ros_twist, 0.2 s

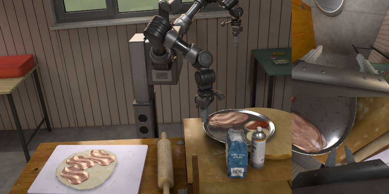R 312 -574 206, -1 0 -100, -32 -95 1, 27. L 478 296 308, 0 0 -100, 0 100 0, 110. Base. Camera 378 -1934 978, -22 88 -43, 98 20 -9

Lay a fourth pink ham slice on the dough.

right_twist: {linear: {x: 0.179, y: 0.131, z: -0.059}, angular: {x: -0.02, y: -0.01, z: 0.04}}
right_gripper: {position: 0.027}
left_twist: {linear: {x: 0.000, y: 0.000, z: 0.000}, angular: {x: 0.00, y: 0.00, z: 0.00}}
left_gripper: {position: 0.110}
cmd_vel: {linear: {x: 0.000, y: 0.000}, angular: {z: 0.00}}
